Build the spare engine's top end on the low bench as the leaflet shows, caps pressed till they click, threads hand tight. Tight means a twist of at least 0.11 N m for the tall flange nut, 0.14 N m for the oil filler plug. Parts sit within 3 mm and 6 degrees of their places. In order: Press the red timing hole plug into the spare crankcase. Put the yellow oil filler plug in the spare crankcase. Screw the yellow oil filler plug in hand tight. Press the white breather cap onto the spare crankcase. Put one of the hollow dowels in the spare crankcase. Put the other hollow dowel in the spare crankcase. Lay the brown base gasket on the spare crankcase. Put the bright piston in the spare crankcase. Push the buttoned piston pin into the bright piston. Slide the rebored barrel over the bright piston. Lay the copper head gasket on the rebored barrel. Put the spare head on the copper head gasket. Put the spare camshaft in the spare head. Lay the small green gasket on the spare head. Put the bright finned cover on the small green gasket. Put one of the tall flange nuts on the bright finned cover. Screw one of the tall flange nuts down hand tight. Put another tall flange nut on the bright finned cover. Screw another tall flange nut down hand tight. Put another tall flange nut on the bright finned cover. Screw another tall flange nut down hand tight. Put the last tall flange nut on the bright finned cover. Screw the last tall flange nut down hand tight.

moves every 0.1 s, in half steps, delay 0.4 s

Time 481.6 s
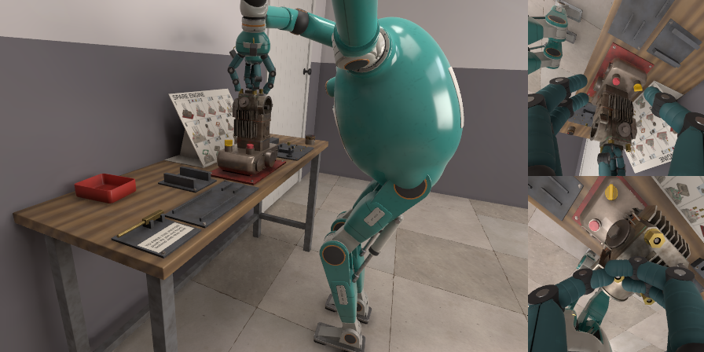C520 R491526535500600501477499597000t500490630i512498627m488513632e532462597 L492519481500597525400500500063t500541645i512461647m488461647e534459405

R500500500500488500500
R500500500500478500500
Rt500519486i500493495m500478485
hold
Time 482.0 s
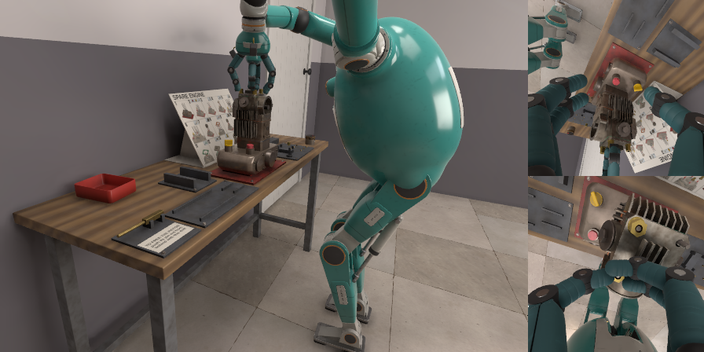C520 R491526535500600501507499600000t500490630i512498627m488514632e532461597 L492519481500597525400500500063t500541645i512461647m488461647e534459405

hold
R499502504500510500500
R499502504500522500500
R499502504501528498500
R499502504501528498500
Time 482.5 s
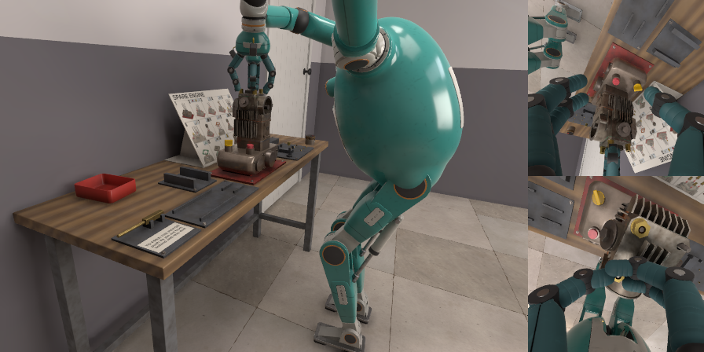C520 R491525535500600501499499600000t500490630i512498627m488514632e532461597 L492519482500597525400500500063t500541645i512461647m488461647e534459405

R499502504502530501500
R498504506502528501500
R499504504500518500500
hold
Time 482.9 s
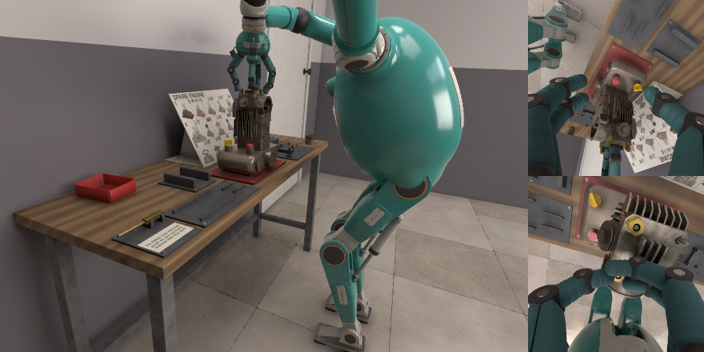C520 R491525535500600501511499599000t500490630i512498627m488514632e532461597 L492519481500597525400500500063t500541645i512461647m488461647e534459405

hold
hold
hold
hold
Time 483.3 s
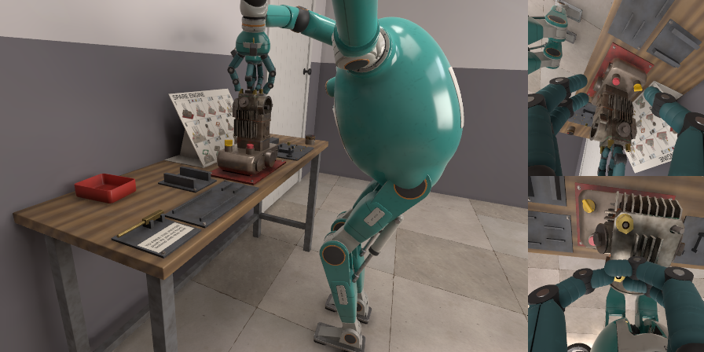C520 R491525535500600501528499596000t500490631i512498627m488514633e532460597 L492519481500597525400500500063t500541645i512461647m488461647e534459405

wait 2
R500500500500500500500
hold
Rt500518487m500476484
hold
Rt500517488i500494495m500480488
R500502503t500508495i500497498m500489494
R499502504t500499500i500501500m500500501
Rt500498500i500502500m500502500
R499500504t500497500i500503500m500504500
R500494503t500496500i500504500m500506500
R502486501t500492500i500515502m500508499
